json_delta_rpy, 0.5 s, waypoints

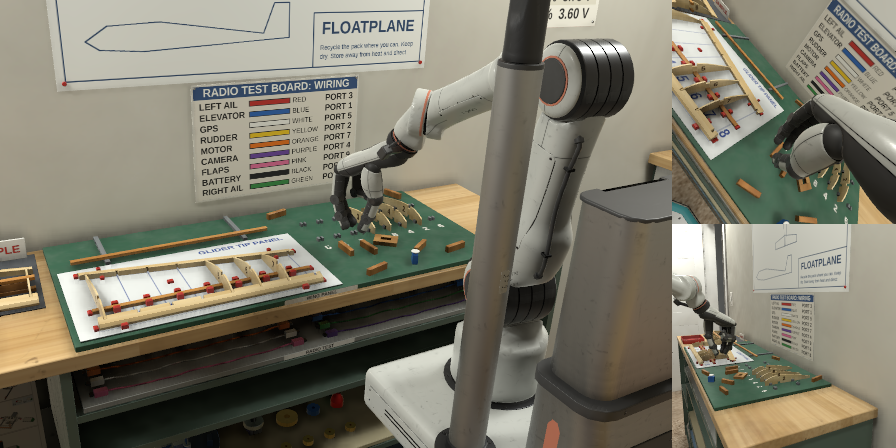R 484 38 103, 2 2 -100, 93 37 3, 15, tips 21 48 176, 33 85 178, 9 85 178, -14 57 94, -30 55 84. Camera -654 720 669, 80 -45 -40, -47 -88 4

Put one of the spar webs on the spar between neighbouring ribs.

{"arm": {"position": {"x": -8.3, "y": -148.8, "z": -19.4}, "rotation": {"roll": -0.1, "pitch": 0.3, "yaw": 11.0}, "thumb": {"thumb_x": 0.0, "thumb_y": -0.2, "thumb_z": 0.0}, "index": {"index_x": 0.0, "index_y": 0.1, "index_z": 0.0}, "middle": {"middle_x": 0.0, "middle_y": 0.1, "middle_z": 0.0}, "ring": {"ring_x": -0.1, "ring_y": 0.1, "ring_z": -0.2}, "little": {"little_x": 0.4, "little_y": 0.1, "little_z": 0.0}}}
